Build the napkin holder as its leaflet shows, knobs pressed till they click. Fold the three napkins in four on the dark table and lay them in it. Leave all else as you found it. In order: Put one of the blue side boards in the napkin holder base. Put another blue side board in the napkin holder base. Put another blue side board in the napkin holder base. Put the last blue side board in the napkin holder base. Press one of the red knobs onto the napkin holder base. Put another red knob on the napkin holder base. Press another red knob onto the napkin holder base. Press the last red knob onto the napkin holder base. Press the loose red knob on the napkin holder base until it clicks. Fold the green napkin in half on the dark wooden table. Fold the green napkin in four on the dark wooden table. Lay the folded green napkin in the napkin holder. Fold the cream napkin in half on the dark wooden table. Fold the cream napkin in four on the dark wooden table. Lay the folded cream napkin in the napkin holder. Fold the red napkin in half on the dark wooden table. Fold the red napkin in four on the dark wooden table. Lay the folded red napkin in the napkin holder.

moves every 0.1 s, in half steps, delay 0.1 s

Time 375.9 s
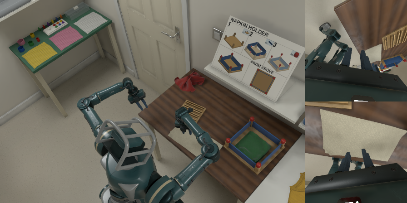C552 R496881481509600499593491465034e524820413 L430870529535588468593469519026e343831513

R474508543501526508500 L486490523505508508500
R474514539500522504500 L489496515503504506500
R474514537500518502500 L495498509
R473516533500516500500
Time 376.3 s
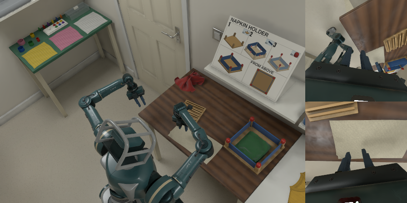C552 R490883490504600498585496448034e517823420 L428868534529591469596474513026e346829515

R475518533500516498500
R473520533500516498500
R473518533502516500500
R477516530502514500500
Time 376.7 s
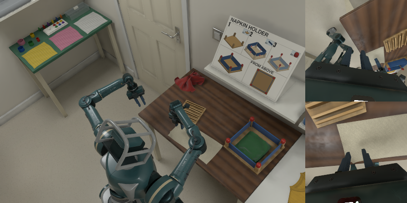C552 R484887497504600497578495438034e509825427 L428868534529591469596474513026e347829515

R480516526500512498500
R484514522500510498500
R487508515500508500500
R491504509 L500498500
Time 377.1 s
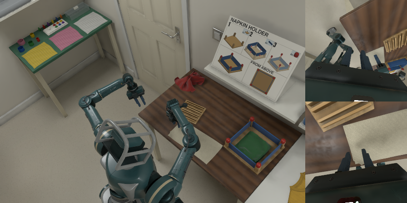C552 R480890502504600496573495432034e502828432 L428868534529591469596474513026e346829515

R496502504500502500500
R498502502
hold
hold
hold
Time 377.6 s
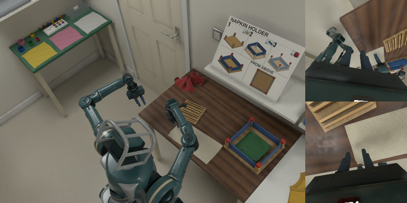C552 R479890503504600496572495430034e500829433 L428868534529591469596474513026e346829515

R500504500500500500504
R502510500500500500505
R502520500
R502526500
R502528500
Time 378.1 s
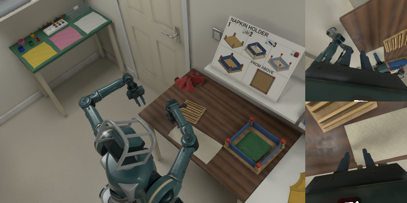C552 R479892503504600496572495430039e500830433 L428868534529591469596474513026e346829515

R502526500502500500500
R500524500
R500520500
R500514500
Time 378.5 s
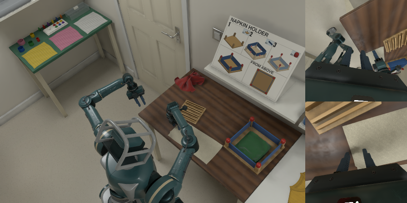C552 R480898503504600497572495430039e500833433 L428868534529591469596474513026e347829515

R500512500
R500508500
R500506500
hold
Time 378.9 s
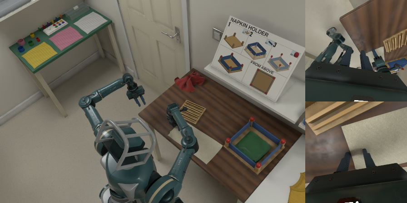C552 R480901503504600497572495430039e500834433 L428868534529591469596474513026e347829515

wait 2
R500502500498500500497
R502502500
R504502498500502498496
L500500500
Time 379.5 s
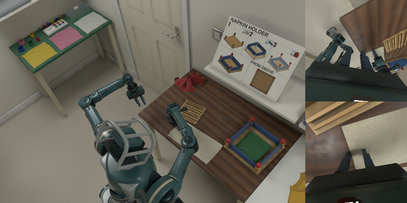C552 R480901503503600497572495430036e499834434 L427868534529591469596474513026e346829515

R506502495500500498495
R506502495
R506502495498500500496
R506502495
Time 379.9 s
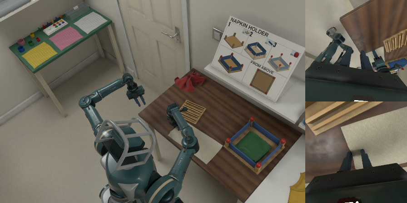C552 R480901503504600497571495430028e500834433 L427868534529591469596474513026e346829515

R506502495500500500496
hold
R504500498500500500496
R504500496
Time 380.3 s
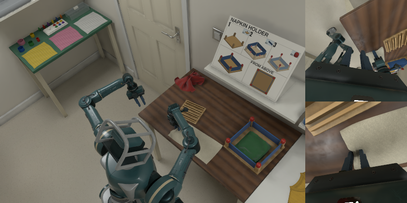C552 R481901502503600497571496430020e501834432 L428868534529591469596474513026e346829515

R504502496500500500496
hold
R502500498500500500497
R504500498
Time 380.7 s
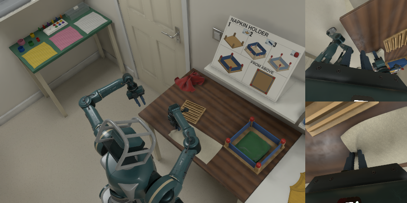C552 R482901501503600497571496430013e502834432 L428868534529591469596474513026e346829515

R504502498500500500497
R502502498
R502500496
R504500496
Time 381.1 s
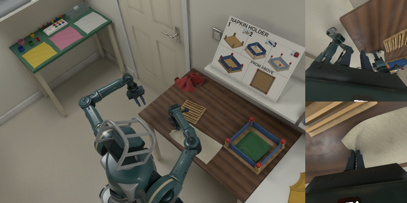C552 R482900501504600497571496430004e503834432 L427868534529591469596474513026e346829515

hold
hold
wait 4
R502498498
R504494498
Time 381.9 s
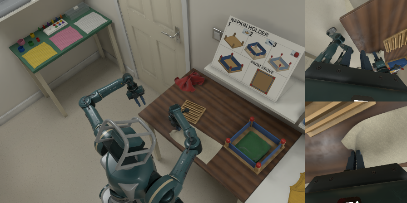C552 R483900500504600497571495430004e504834431 L428868534529591469596474513026e346829515

R504486496
R503480494
R507472491500500502500
R511466491
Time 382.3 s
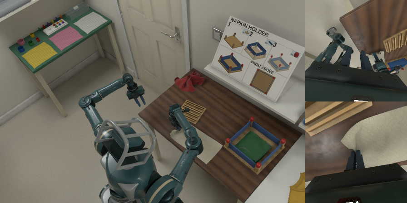C552 R483898499504600497571495430004e505832430 L428868534529591469596474513026e346829515

R513464489502500504500
R513462487
R517462484502500504500
R519462484502500504500
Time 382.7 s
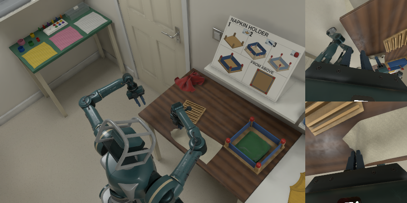C552 R486891497502600498571498430004e510828427 L427868534529591469596474513026e346829515

R520466482504500504500
R520468480504500504500
R522468478505500506500
R524470478
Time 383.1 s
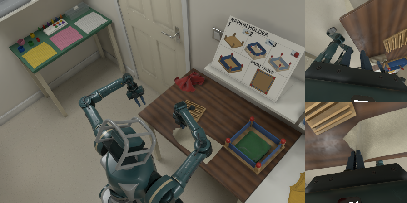C552 R490884494499600501571501430004e517824421 L428868534529591469596474513026e346829515

R522474480502500504500
R517478484502500504500
R513484489
R507492491500500502500
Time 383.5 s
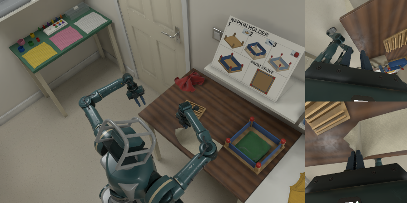C552 R495877489496600504571506430004e522821415 L428868534529591469596474513026e346829515

R504496496
hold
hold
hold
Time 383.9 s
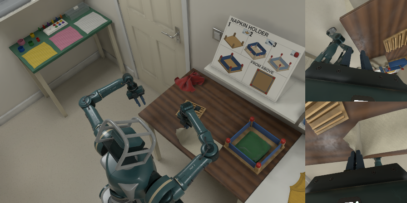C552 R496876488495600504571506430004e523821414 L427868534529591469596474513026e346829515

hold
R504500498502500500500
R507498493504500502500
R513494487506500503500
R518492480506498503500
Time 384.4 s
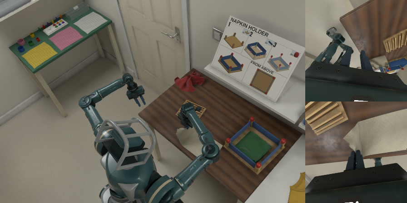C552 R497875487494600506571508430004e524821412 L428868534529591469596474513026e346829515

R526490475509498505500
R529488471511500507500
R529490471511500507500
R529492471509500507500
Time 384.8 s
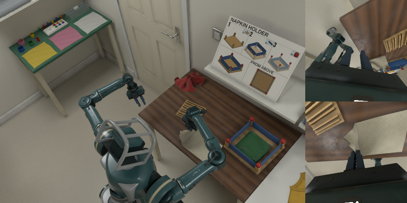C552 R503873481490599513571516431004e531821404 L428868534529591469596474513026e346829515

R529496471509500505500
R531500471511500505500
R531504471511500505500
R531508471511500505500e519508446
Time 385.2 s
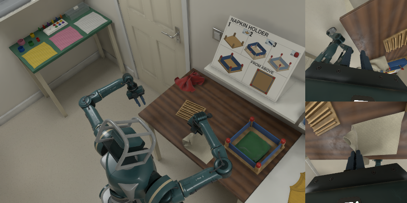C552 R509872475486597520570524433004e536823393 L427868534529591469596474513026e346829515

R529512471511498505500
R529512471511498505500
R527514471511500505500
R527518473511500505500
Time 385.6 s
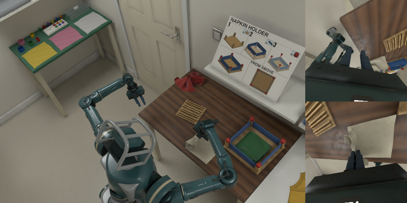C552 R515875469483594528570532436004e540826381 L427868534529591469596474513026e347830515

R524522476509498505500
R522524480508498503500
R522526480508500503500
R522528480508500503500
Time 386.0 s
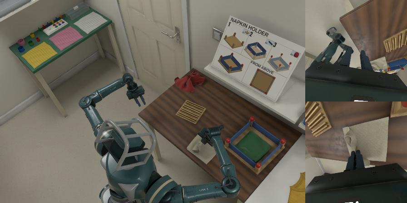C552 R520879464479592534569538439004e542830371 L428868534529591469596474513026e347830515

R520528482508500503500
R518528482508498503500
R517526484506498503500
R515526486504500502500
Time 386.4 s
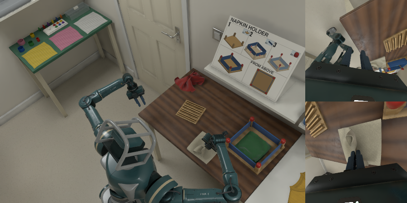C552 R524885461477589539569543442004e542835363 L427868534529591469596474513026e347830515

R513526489504500500500
R509526489
R509524491502500500500
R509524493
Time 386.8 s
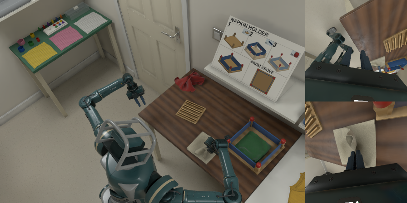C552 R527891458476588542569546443004e541838359 L427868534529591469596474513026e347830515

R507522493502500500500
R505516493
R504512496
hold
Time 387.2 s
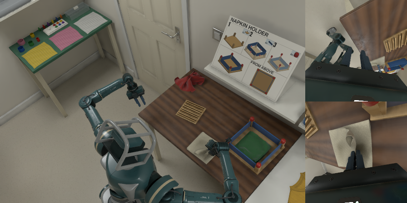C552 R529895456476587543568546444004e541840358 L428868534529591469596474513026e347830515

R502502500
hold
hold
R502500498498500498505
R502500498496500496511
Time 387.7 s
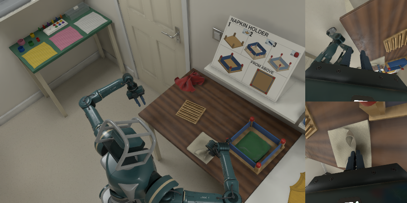C552 R529896456476587543569546444004e541840357 L428868534529591469596474513026e347830515

R502502496493502495500
R504502496491502493507
R505502493489502491500
R505502493487502489504
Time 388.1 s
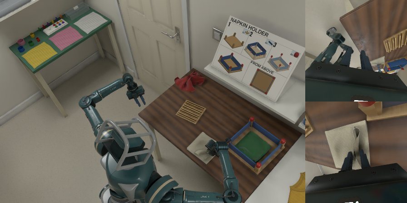C552 R530896455481590538570540441022e541839359 L428868534529591469596474513026e347830515

R505500493487502489500
R507500491489504491500
R509502489489504491500
R511504489489502489500
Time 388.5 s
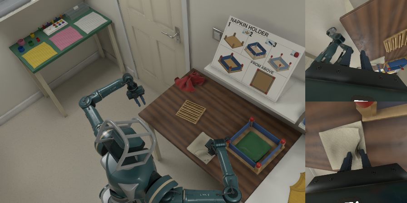C552 R531896454489595530571529436026e542837361 L427868534529591469596474513026e347830515

R513504487489502489500
R515504484489502489500
R517504484491502491500e501486506
R517504484491502493500
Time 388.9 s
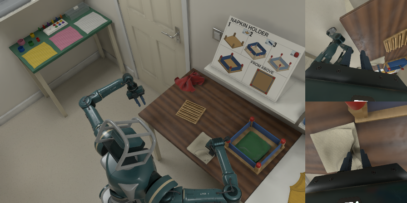C552 R534897451496597524572519433026e542835363 L428868534529591469596474513026e347830515

R517502484493502495500
R516502482496500496500
R516500482498500496500
R514498482498500496500
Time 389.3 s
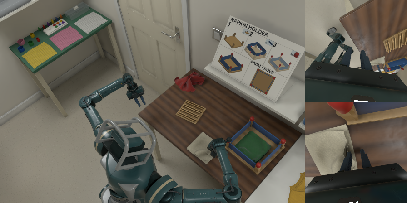C552 R538897447500598519572513432026e542834362 L428868534529591469596474513026e347829515

R511490485496500498500
R509480487494500499500
R505472491494500499500
R501470492494500501500
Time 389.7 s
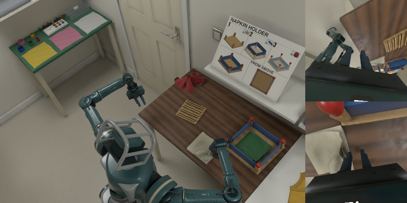C552 R540895444502599515572509431026e542832360 L428868534529591469596474513026e347829515

R499478494
R502486496498502500500
R500492498
R500496500498500500500
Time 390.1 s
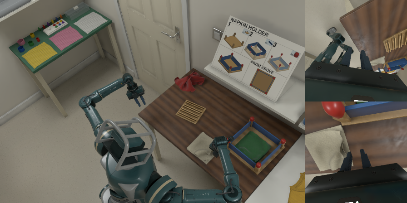C552 R540890443502599513572508431026e542830360 L428868534529591469596474513026e347829515

R500500500
hold
R498502500500500500506
R494500505
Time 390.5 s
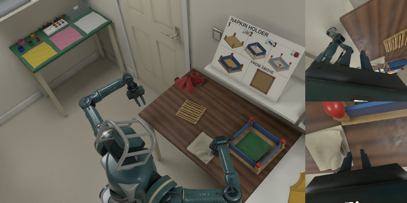C552 R540890443502599512572507431026e542830361 L427868534529591469596474513026e347829515

R491496509498500500508
R486492518496500500500
R478490524494500499505
R469488531492500499500
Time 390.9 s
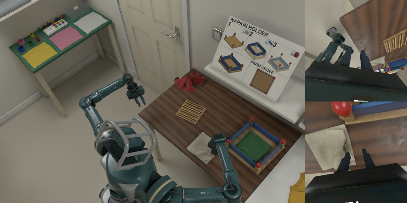C552 R538889445502599510572506431042e542830363 L428868534529591469596474513026e347829515

R464486538492500499505
R460488544492502501500
R458492544492500501505
R458496544492500499500
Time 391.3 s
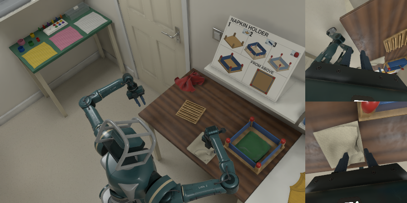C552 R530887454502600504571501430052e541828375 L427868534529591469596474513026e347829515

R458500546494500499504e483490568
R456504547494500499500
R458506546494500499500
R462508542496500498500
